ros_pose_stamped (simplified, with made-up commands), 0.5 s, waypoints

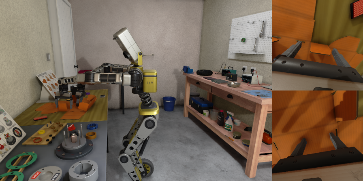R 554 -49 16, 18 0 -98, 1 -100 0, 80. L 617 114 44, 8 0 -100, 100 1 8, 104. Base. Camera -22 1437 514, 4 -97 -24, -100 -4 -1
right_pose: {position: {x: 0.5541, y: -0.0490, z: 0.0161}, orientation: {x: 0.996, y: 0.006, z: 0.092, w: 0.000}}
right_gripper: {position: 0.0796}
left_pose: {position: {x: 0.6174, y: 0.1139, z: 0.0438}, orientation: {x: 0.703, y: 0.710, z: 0.026, w: 0.029}}
left_gripper: {position: 0.1044}
base: {forward: 0.0000, left: 0.0000, turn_left: 0.000}

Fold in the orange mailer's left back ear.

right_pose: {position: {x: 0.5534, y: -0.0503, z: -0.0088}, orientation: {x: 0.996, y: 0.003, z: 0.087, w: 0.008}}
right_gripper: {position: 0.0802}
left_pose: {position: {x: 0.5991, y: 0.1150, z: 0.0536}, orientation: {x: 0.707, y: 0.707, z: 0.011, w: 0.007}}
